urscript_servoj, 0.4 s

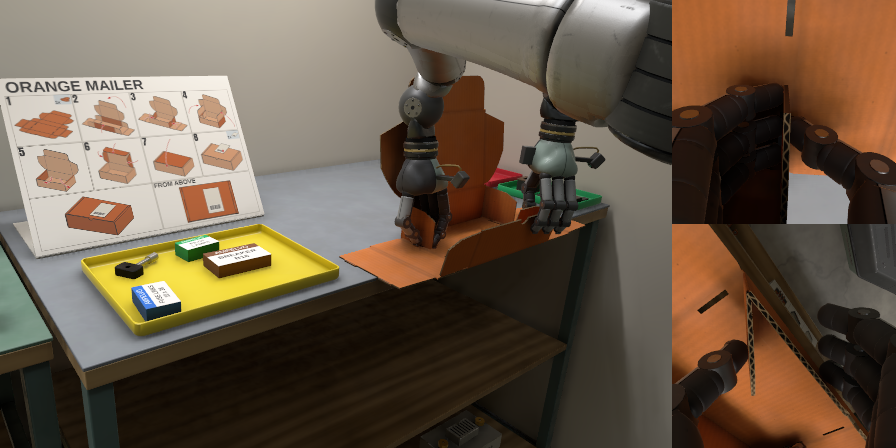R joints 109 31 -113 101 -71 14 -3, 530 -149 56, 0 5 -100, -95 30 2, 48, tips 0 -34 145, 23 31 146, 0 32 147, -23 33 147. L joints 101 5 -119 63 -72 29 69, 605 58 18, -11 -3 -99, -20 98 -1, 0, tips 0 9 141, 23 -9 145, 0 -7 144, -23 -6 141. Torso joints 682. Base. Camera -157 633 367, 83 -44 -33, -45 -89 5
servoj([1.8942, 0.5429, -1.9807, 1.7655, -1.2339, 0.2472, -0.0520]) # right
rq_move(157) # right
set_thumb([0.000, -0.034, 0.145]) # right
set_index([0.023, 0.031, 0.146]) # right
set_middle([0.000, 0.032, 0.147]) # right
set_ring([-0.023, 0.033, 0.147]) # right
servoj([1.7618, 0.0932, -2.0685, 1.0981, -1.2563, 0.4978, 1.2080]) # left
rq_move(255) # left
set_thumb([0.000, 0.009, 0.141]) # left
set_index([0.023, -0.009, 0.145]) # left
set_middle([0.000, -0.007, 0.144]) # left
set_ring([-0.023, -0.006, 0.141]) # left
set_torso([0.682])
set_base([0.000, 0.000, 0.0000])

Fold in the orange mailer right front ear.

servoj([1.9004, 0.5092, -1.9749, 1.8045, -1.2411, 0.2375, 0.2318]) # right
rq_move(158) # right
set_thumb([0.000, -0.033, 0.144]) # right
set_index([0.023, 0.032, 0.147]) # right
set_middle([0.000, 0.031, 0.147]) # right
set_ring([-0.023, 0.031, 0.146]) # right
servoj([1.7256, 0.0655, -2.0987, 1.0414, -1.2576, 0.5340, 1.1775]) # left
set_thumb([0.000, 0.004, 0.140]) # left
set_index([0.023, -0.006, 0.144]) # left
set_ring([-0.023, -0.007, 0.145]) # left
set_torso([0.681])
